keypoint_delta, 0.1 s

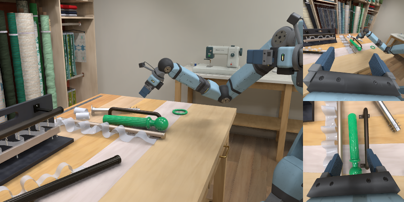R -32 351 1419, -59 79 15, 25 0 97, 67. L 320 101 842, -65 7 75, 76 5 65, 94. Camera 546, 0 27 96, 100 0 0

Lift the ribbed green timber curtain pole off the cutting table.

R475526496510509505520509502 L500500500
